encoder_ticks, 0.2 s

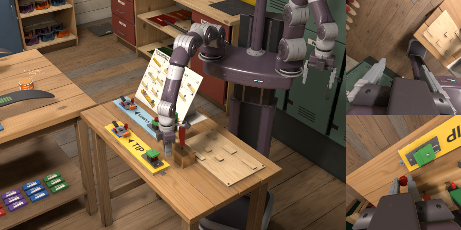R joints 3 68 6 74 1 32 46, 544 -214 109, 0 1 -100, -77 -64 0, 24. L joints 38 -6 1 133 0 52 -37, 249 334 429, 0 0 -100, 0 -100 0, 94. Torso joints 899. Base. Camera 2002 431 1346, -77 -33 -55, -39 92 0
2085,2818,2118,2888,2060,2417,2574,24,2476,1976,2057,3567,2045,2641,1622,94,899,0,0,2048

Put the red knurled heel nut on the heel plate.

2158,2811,2131,2899,2047,2400,2695,1,2475,1976,2057,3567,2044,2640,1623,94,899,0,0,2048
